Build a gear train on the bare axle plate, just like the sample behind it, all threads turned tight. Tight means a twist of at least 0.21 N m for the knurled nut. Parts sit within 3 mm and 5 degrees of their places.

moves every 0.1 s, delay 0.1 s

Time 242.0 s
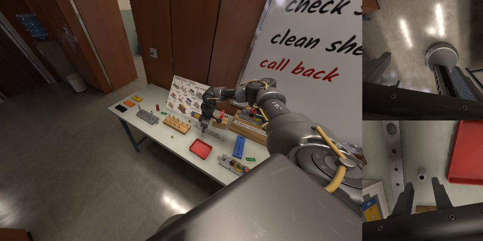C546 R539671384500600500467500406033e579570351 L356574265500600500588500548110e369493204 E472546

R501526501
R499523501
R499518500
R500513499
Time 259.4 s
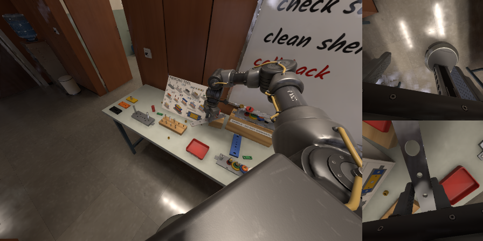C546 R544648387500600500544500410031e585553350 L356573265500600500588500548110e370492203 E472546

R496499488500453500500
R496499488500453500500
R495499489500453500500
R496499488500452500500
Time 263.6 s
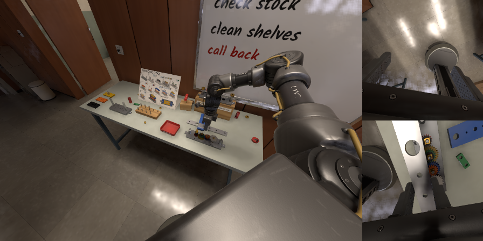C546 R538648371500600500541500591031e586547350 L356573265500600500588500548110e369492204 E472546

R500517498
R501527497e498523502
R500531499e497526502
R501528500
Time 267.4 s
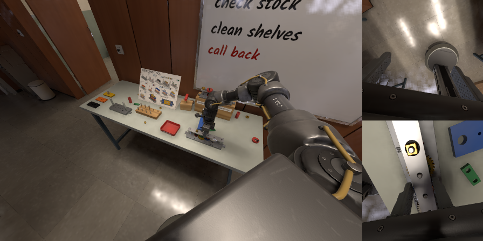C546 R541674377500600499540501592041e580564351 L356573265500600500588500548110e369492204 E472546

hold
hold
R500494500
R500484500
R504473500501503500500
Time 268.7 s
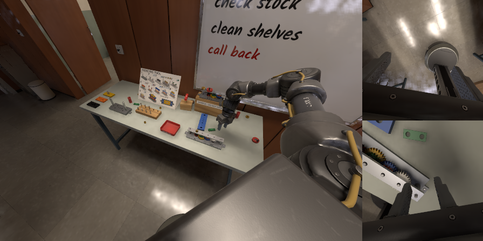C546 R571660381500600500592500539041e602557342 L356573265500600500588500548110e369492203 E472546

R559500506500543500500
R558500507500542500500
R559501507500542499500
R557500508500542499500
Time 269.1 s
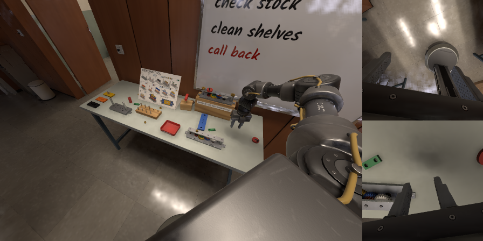C546 R594660384499600500598501480041e613559336 L356573265500600500588500548110e370492204 E472546

R558500507500543500500
R556499507500541500500
R556500506500540499500
R546500505500534499500
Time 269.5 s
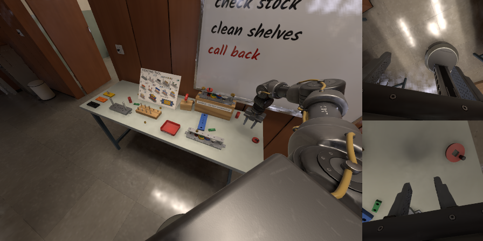C546 R617660387499600500571500429041e617561332 L356573265500600500588500548110e370492204 E472546

R535500504500526499500
R521499503501516500500
R509499502
hold
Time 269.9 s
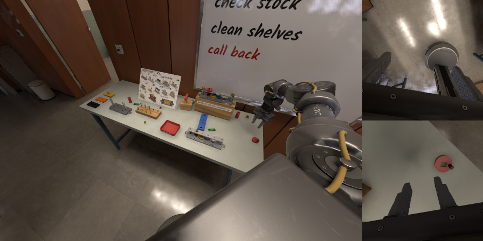C546 R630660388499600500545500410041e614564334 L356573265500600500588500548110e370492203 E472546

hold
hold
hold
B500500495
B500500487
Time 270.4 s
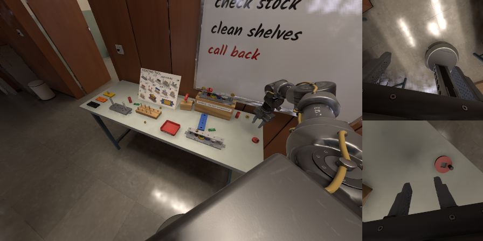C546 R630660389500600500545501410041e614564334 L356573265500600500588500548110e370492204 E472546

B499500476
R502501499 L501499501 B499500467
B500500458
R502501499 L502499501 B501500451
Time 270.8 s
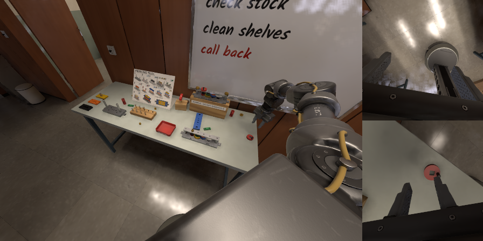C546 R630660388500600500545500411041e617564332 L356573265500600500588500548110e370492206 E472546

R501500499 B500500441
B500500434
L501500500 B501500429
R501500500500500500500 B501500424
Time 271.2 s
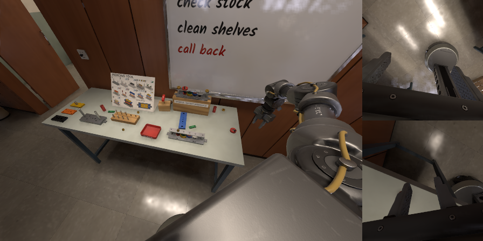C546 R631660388500600500545500410041e615564333 L356573265500600500588500548110e370492204 E472546

R501500500 B501500419
B501500417
B501500416
L500499500 B501500415
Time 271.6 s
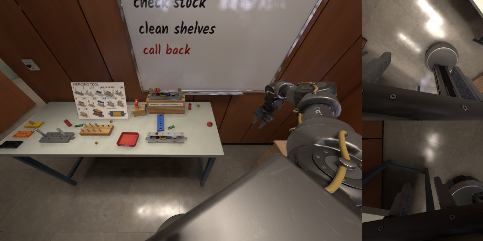C546 R631660388500600500545500410041e615564333 L356573265500600500588500548110e370492204 E472546

B501500415
R500500499 B501500417
B501500421
L500500499 B501501426
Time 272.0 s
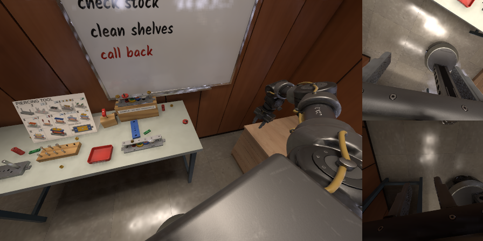C546 R631660388500600500545500410041e615564333 L356573265500600500588500548110e370492204 E472546

B501501430
B501501436
R499499500 B501501443
L499500499 B501501451
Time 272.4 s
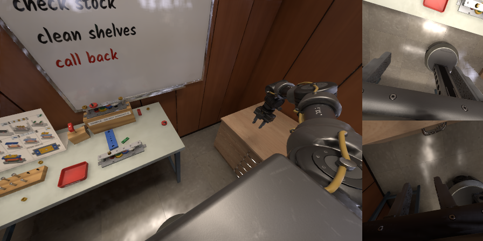C546 R631660388500600500545500410041e615564333 L356573265500600500588500548110e370492204 E472546

B501501459
R499499500 B501501469
R498499500 L499500498 B501501479
B501501489
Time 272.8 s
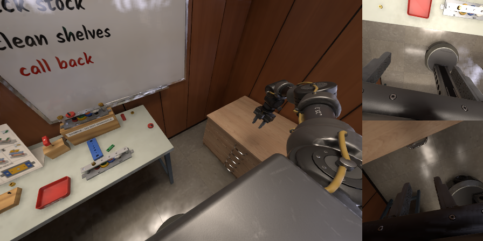C546 R630660388500600500545500410041e614564333 L356573265500600500588500548110e369492204 E472546

R498499501 L498501498 B501501498
B504501508
B508501519
B512501529
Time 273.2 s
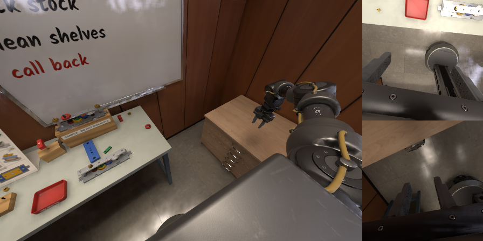C546 R630660389500600500545500410041e614564334 L356573265500600500588500548110e369492204 E472546

R497500502 L498501501 B515501536
L498501500 B519501543
B522502551
R499500500 B525502558
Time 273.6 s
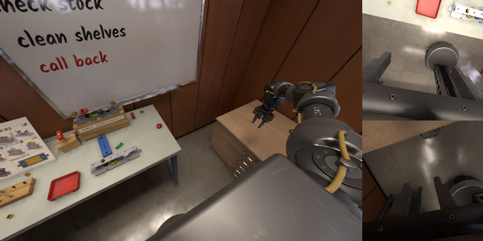C546 R629660389500600500545500411041e614565334 L356573264500600500588500548110e369492203 E472546

L498501499 B527502563
R498499500 L498501499 B529502567
B530502571
B532502575
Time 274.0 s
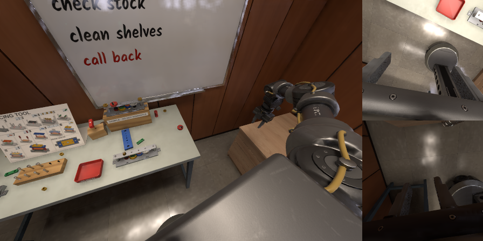C546 R629660389500600500545500410041e614565334 L356573264500600500588500548110e369492203 E472546

R499499500 B533502577
L499500499 B532502577
B532502578
B531502575
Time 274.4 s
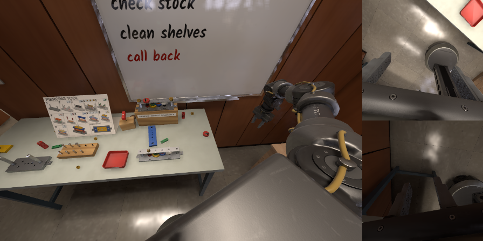C546 R629660389500600500545500410041e614565334 L356573264500600500588500548110e369492203 E472546

B529502571
B527502568
B525502561
R502500498 B523501555
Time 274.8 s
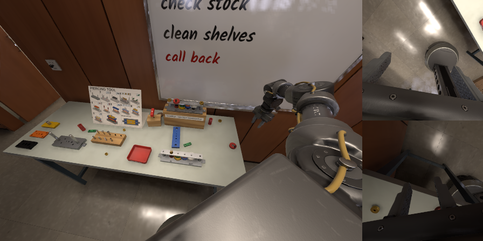C546 R629660389500600500545500410041e610565338 L356573264500600500588500548110e369492201 E472546

L500500500 B519501546
B516501539
B512501532
R502499498 L501499499 B508501521
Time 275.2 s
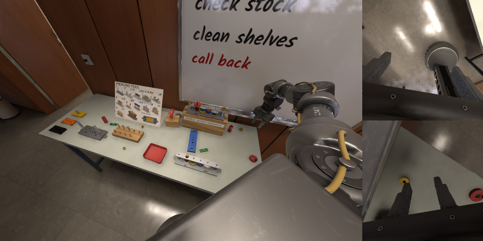C546 R629660389500600500545500411041e614565334 L356573264500600500588500548110e370492203 E472546

L502499500 B504500513
R503499498
hold
hold
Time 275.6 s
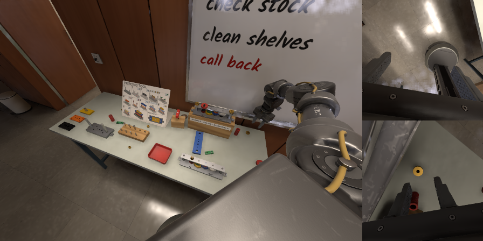C546 R630660388500600500545500410041e615564334 L356573265500600500588500548110e370492203 E472546

hold
hold
hold
hold
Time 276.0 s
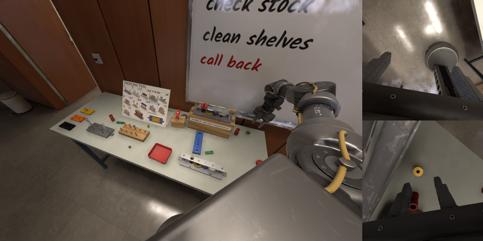C546 R630660389500600500545500410041e614564334 L356573265500600500588500548110e370492204 E472546

hold
hold
R495502504
R490506507
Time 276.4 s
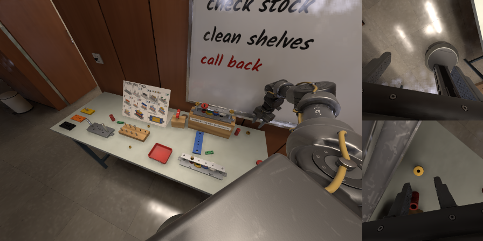C546 R630660389500600500545500410041e614564334 L356573265500600500588500548110e369492204 E472546

R489515507500499500500
R494522504
R498522501
R500516500
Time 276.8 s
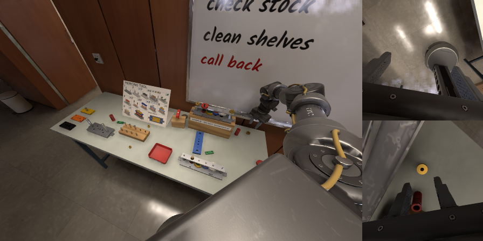C546 R627665391500600500545500411041e610568337 L356573265500600500588500548110e370492204 E472546

R500508500
R500503500
hold
hold
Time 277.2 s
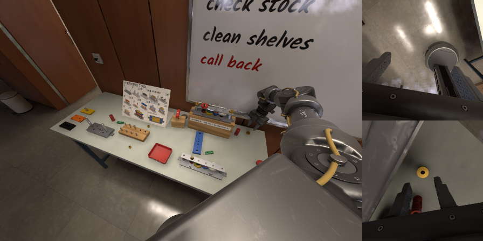C546 R626670391500600500545500411041e608572338 L356573265500600500588500548110e369492204 E472546

hold
R501499500 L500501500
Re503500499 L500505500e500505500
R500499500e505502498 L500510500e500510500
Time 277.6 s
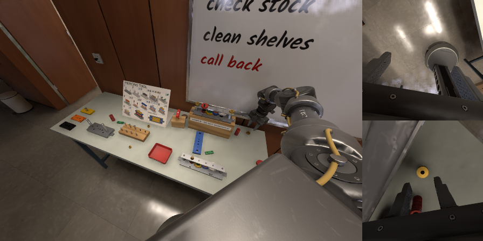C546 R627669391500600500545500411041e608571337 L356573265500600500588500548110e370492204 E472546

Re506504498 L500513499e500514500
Re505504498 L500512500e501512500
R500500500 L500508500e501509500
hold
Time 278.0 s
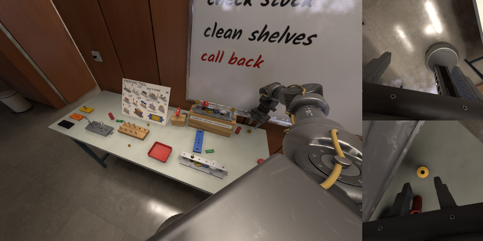C546 R627664391500600500545500411041e610568337 L356573265500600500588500548110e370492204 E472546

hold
hold
hold
R500510500
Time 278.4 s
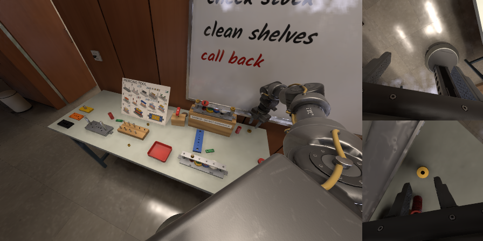C546 R627664391500600500545500411041e610567337 L356573265500600500588500548110e370492204 E472546

R500521500
R500529500
R500530500
R500527500
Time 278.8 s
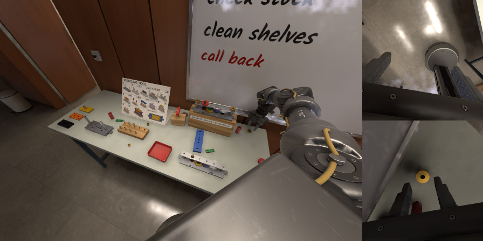C546 R627672391500600500545500411041e607573338 L356573265500600500588500548110e370492204 E472546

R500521500
R500502499
hold
R500500500
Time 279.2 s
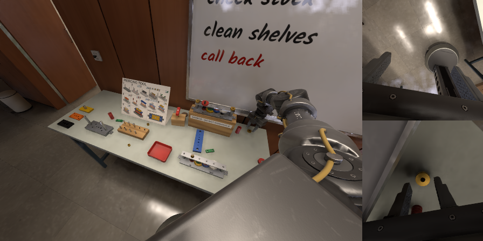C546 R627674391500600500545500411041e605575338 L356573265500600500588500548110e370492204 E472546

hold
hold
R498495495
R497490491
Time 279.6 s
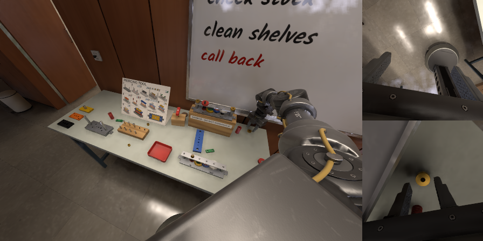C546 R627674391500600500545500411041e605575338 L356573265500600500588500548110e370492204 E472546

R498488492501498499500
R498490495502495498500
R499493498502494497500
R499494500503494496500
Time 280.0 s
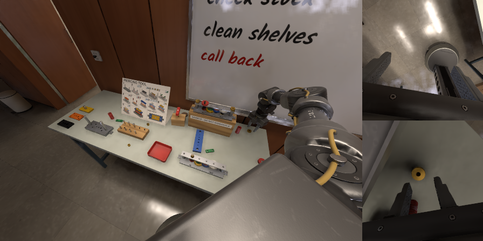C546 R626670388502600502549501413041e613570334 L356573265500600500588500548110e370492204 E472546

R498496501503493496500
R499496500503493497500
R499495501503493497500
R500495500503494496500
